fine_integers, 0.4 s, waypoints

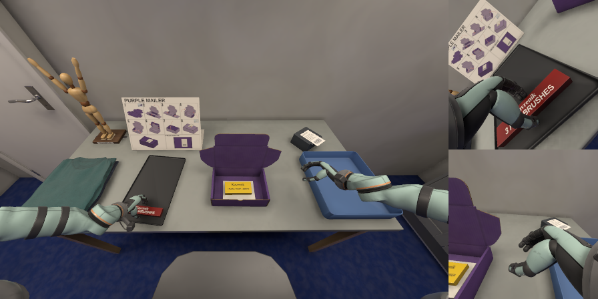R 429 -319 177, 18 65 -74, 96 -27 0, 36, tips 12 15 105, 18 63 106, 3 64 105. L 347 358 22, 1 0 -100, -99 11 -1, 46, tips 13 -10 105, 18 -68 105, 4 -69 105. Base. Head 0 45. Camera 98 0 684, 67 0 -74, 0 -100 0
42907,-31889,17684,-20558,-15671,-7915,3584,1238,1519,10481,1771,6339,10556,317,6386,10494,34735,35796,2160,-20878,23409,-113,4575,1276,-1028,10492,1767,-6785,10548,370,-6941,10544,0,0,0,7,7850

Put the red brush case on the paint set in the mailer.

42956,-31871,17667,-20554,-15669,-7914,3585,1255,1561,10484,1724,6389,10535,329,6346,10520,34745,35802,1707,-20872,23403,-114,4407,1267,-1089,10489,1772,-6630,10547,369,-6632,10540,-1,2,0,-6,7871
